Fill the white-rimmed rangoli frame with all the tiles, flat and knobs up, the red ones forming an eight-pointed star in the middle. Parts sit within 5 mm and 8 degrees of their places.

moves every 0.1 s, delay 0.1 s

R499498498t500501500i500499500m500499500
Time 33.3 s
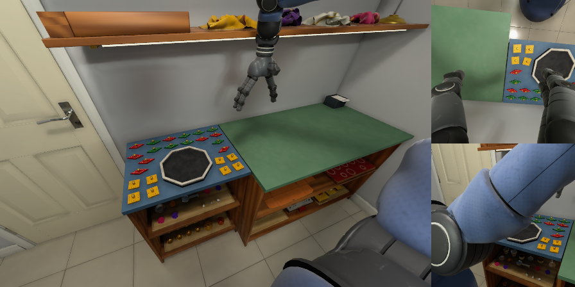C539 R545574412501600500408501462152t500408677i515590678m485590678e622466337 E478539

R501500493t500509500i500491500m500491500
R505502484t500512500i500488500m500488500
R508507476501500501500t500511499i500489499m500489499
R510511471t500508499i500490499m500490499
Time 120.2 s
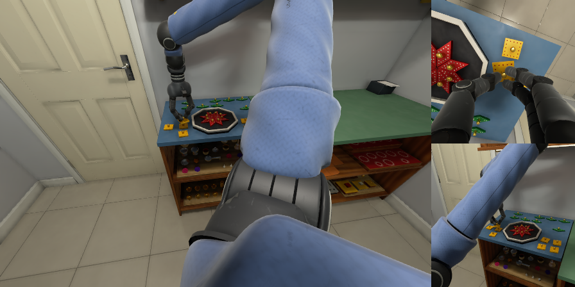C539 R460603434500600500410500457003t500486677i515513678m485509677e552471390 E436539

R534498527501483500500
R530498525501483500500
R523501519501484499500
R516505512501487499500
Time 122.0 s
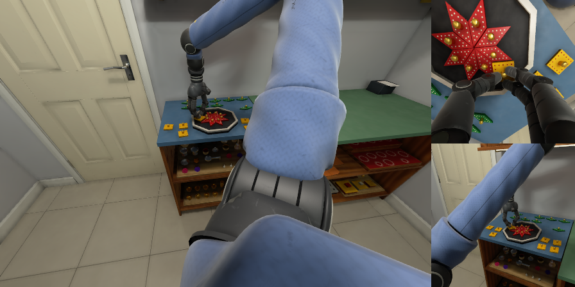C539 R478609449500600500432500427003t500486677i515513678m485509677e558472389 E436539

R500505499
R501504499
R501503499
R501501498
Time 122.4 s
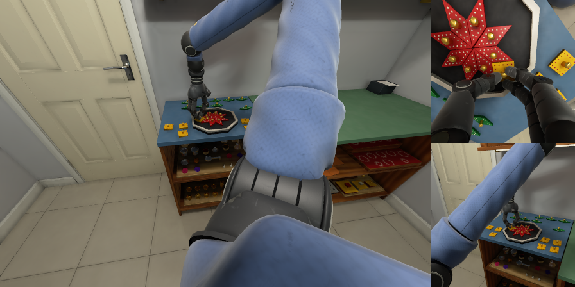C539 R478611449500600500432500427003t500486677i515513678m485509677e558473389 E436539

R501501498
R501500499
hold
hold
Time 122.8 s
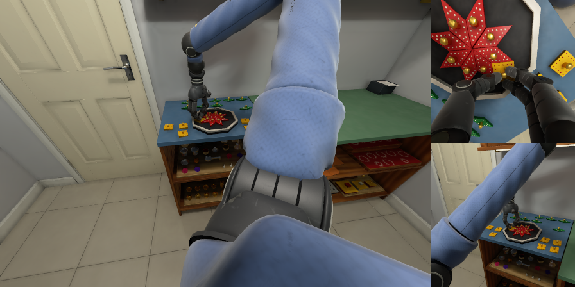C539 R478612449500600500432500427002t500486677i515513679m485509677e558473390 E436539

Rt500502499i500497499
R500498499t500501500i500499500
R500497499t500499500i500501500m500501500
R500495499
R501492499t500498500i500502500m500503500
R500488498t500497500i500503500m500504500
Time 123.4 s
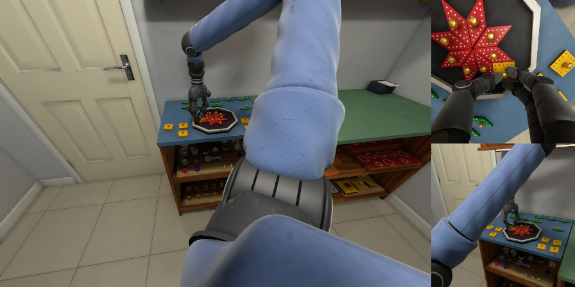C539 R478611449500600500432500427005t500485677i515515679m485509677e558473390 E436539

R494485495500502500500t500494500i500506500m500508500
R485485491500505500500i500504500m500508501
R471491484500507500500
R459498478500509500500i500501499e474503510
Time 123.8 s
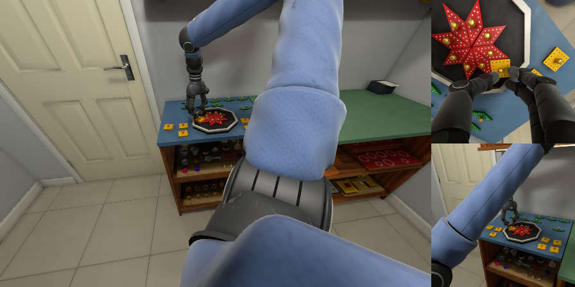C539 R475607448500600500429500429015t500480677i515519679m485516677e558471389 E436539

R458505478500510500500i500500499
R465509482500509500500m500501500
R478509487499506500500
R489505492499503501500
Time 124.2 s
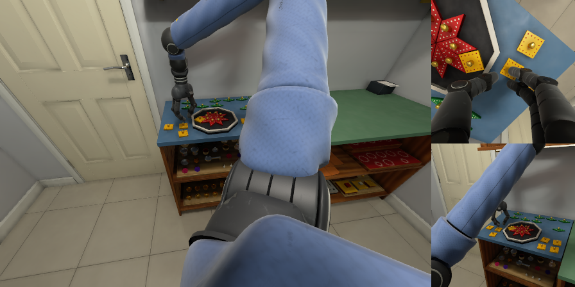C539 R459608440501600500420501440018t500479677i515519678m485519678e547472392 E436539

R496501496500501501500
hold
hold
hold
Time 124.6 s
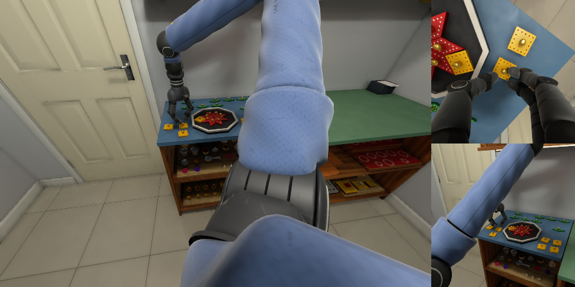C539 R456610438500600500419500442018t500479677i515519678m485519678e545473394 E436539

hold
R501503499
R500508500t500505500i500496500m500496500
R500510500t500506500i500495500m500495500
R500507499t500506500m500495500
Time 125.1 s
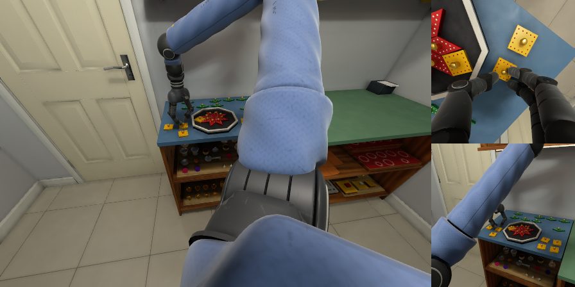C539 R456613438500600500419500442014t500481677i515518678m485518678e545474394 E436539

R501504498t500506500i500495500m500495500
R501501498t500506500i500495500m500495500
R501501499t500501500i500500501m500495500
R500502499i500500499m500494500
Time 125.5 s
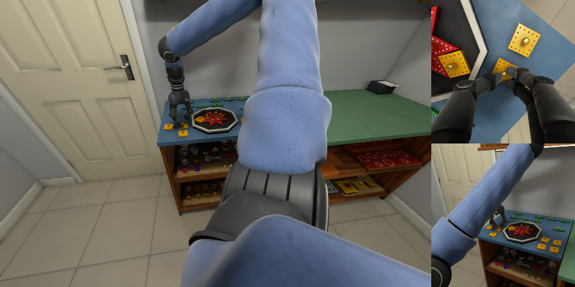C539 R456615438500600500419500442004t500487678i515514679m485512678e545476395 E436539

R500503499t500504498i500497498m500499499
Rt500506498i500495498m500500499
Rt500505499
R500502498
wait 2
R500496498
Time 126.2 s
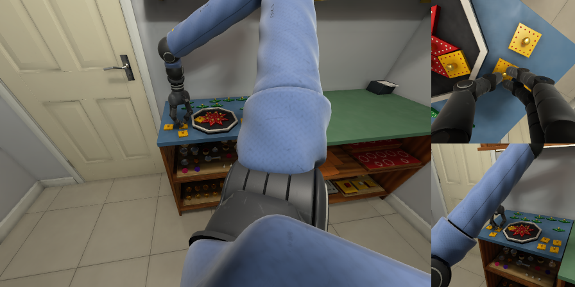C539 R456615438501600500419501442002t500488677i515515678m485509677e544476396 E436539

R501488499
R504479502
R507473505
R514475512
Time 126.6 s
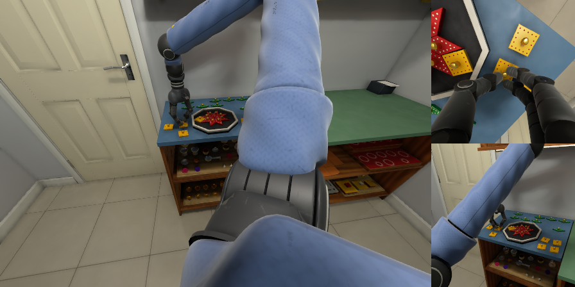C539 R457611438500600500419500442002t500488677i515515679m485509677e546474394 E436539

R521480521500501500500e509495494
R530487530e510498496
R535492535
R536495537
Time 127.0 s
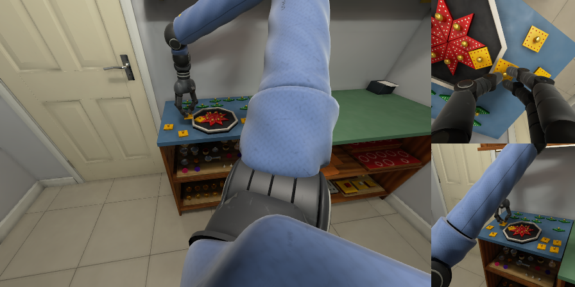C539 R467603449500600499418499442002t500488677i515515679m485509677e552471391 E436539

R534497535
R527501526
R519505518501501499500
R511509510
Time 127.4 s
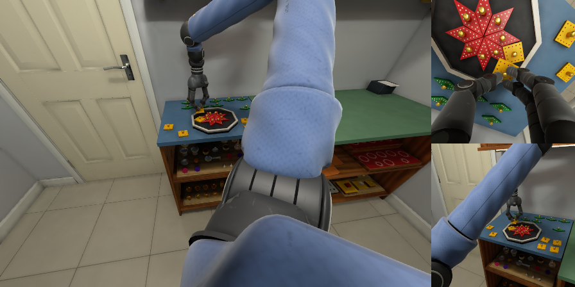C539 R478603462500600499418499442002t500488677i515515679m485509677e555473391 E436539

R505510504
R502509500501500500500
R501505499
hold
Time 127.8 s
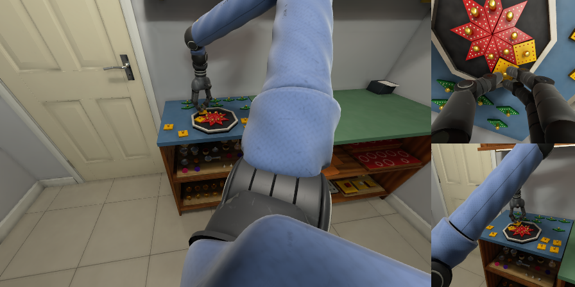C539 R481608465500600500418500443002t500488677i515515679m485509677e555476393 E436539

hold
R500499499
hold
hold
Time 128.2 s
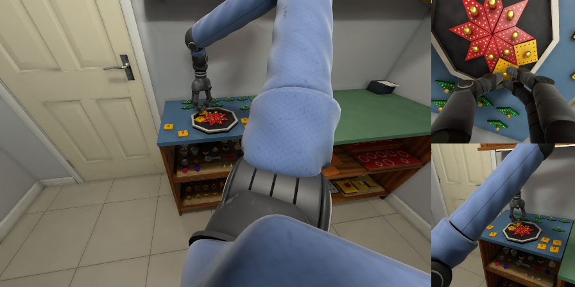C539 R481609465500600500418500443002t500488677i515515679m485509677e556476393 E436539

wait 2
R501498498500502500500
R501498499500504500500
R501499499
R500500499
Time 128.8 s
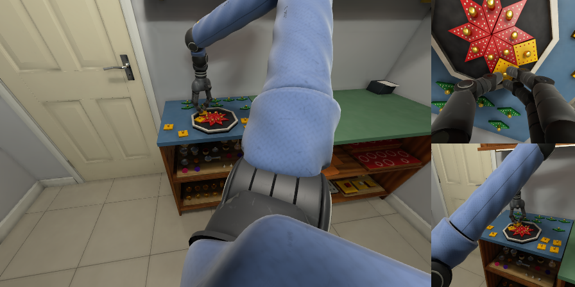C539 R481609465500600500416500445002t500488677i515515679m485509677e556477393 E436539

R500502498
R501504499
R501504499
R501503498
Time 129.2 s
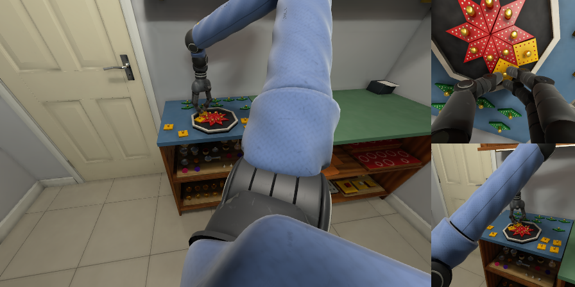C539 R481610465500600500416500446002t500488677i515515679m485509677e556477394 E436539

R501501498
R501501498
Re496502502
hold
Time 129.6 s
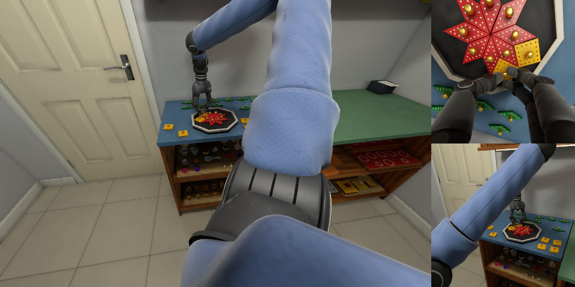C539 R482612465500600500416500446002t500488677i515515679m485509677e556478394 E436539

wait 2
Rt500501499i500497499
R500498498t500499500i500499500
R500497498t500498500i500502500m500502500
R501495499t500499500i500501500m500501500
R501492499t500499500i500502500m500503500
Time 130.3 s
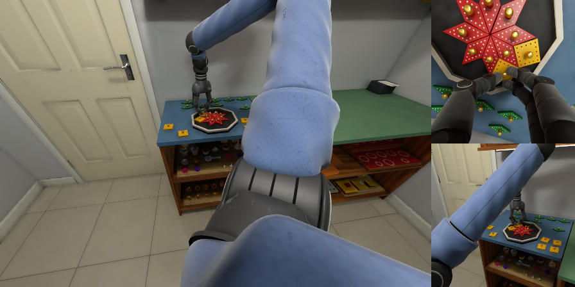C539 R482612464500600500416500446004t500487677i515516679m485510677e556477394 E436539

R500488499t500497500i500503500m500504500
R497485497t500492500i500506500m500508501
R493485494500501500500i500502500
R486488489i500500499
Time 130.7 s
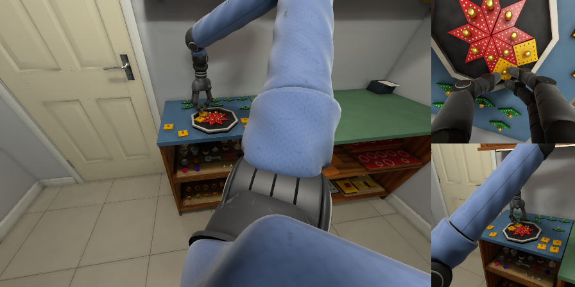C539 R481608464500600500416500446011t500483677i515519679m485514678e556476392 E436539

R478492484500501500500m500503500
R469496479500502500500
R463498475
R459499472500501500500
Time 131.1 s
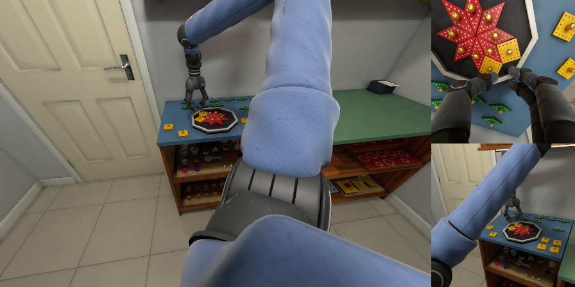C539 R472605459500600500415500448018t500478677i515519678m485519678e552474392 E436539

R457498471500501501500e475499506
R456498470500502501500t500501499
R457498470
R460501472499501501500
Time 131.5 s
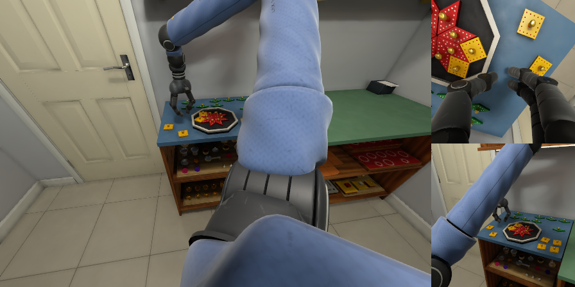C539 R454605447500600501414501450018t500479677i515519678m485520678e542472394 E436539

R464503475499501501500
R473506481499502501500
R481509486
R490508492
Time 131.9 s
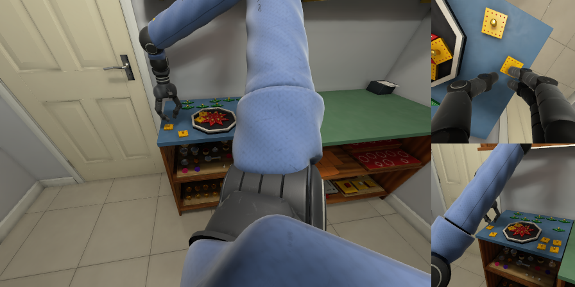C539 R440607437501600500412501452018t500479676i515519678m485520678e532473395 E436539

R495505495
hold
hold
hold
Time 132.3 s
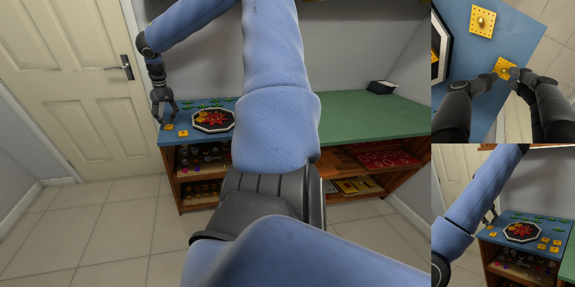C539 R436610435500600500412500452018t500479676i515519678m485520678e529474396 E436539

hold
hold
R500504499
R501509499t500503500i500496500m500496500
R501511499t500504500m500495500
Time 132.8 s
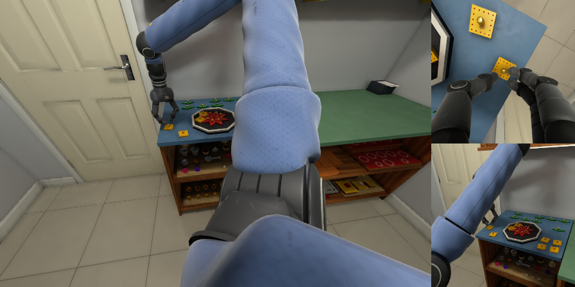C539 R436611435500600500412500452018t500479676i515519678m485520678e529475397 E436539

R501508499i500496500m500495500
R500504498t500504500i500495500m500495500
Rt500504500m500495500
R500500499t500504500i500495500m500495500
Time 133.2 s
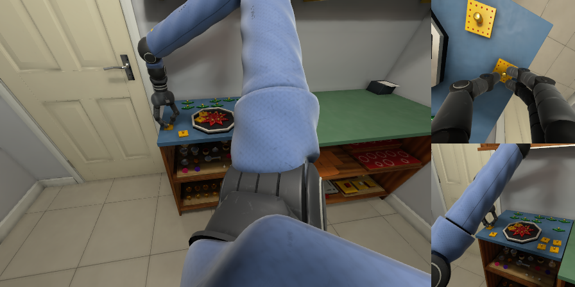C539 R436615435500600499412500452009t500484676i515515678m485515678e529477398 E436539

R501501499t500499500i500499500m500495500
R501502499t500501500m500499500
Rt500502499i500497499m500499499
R500502499
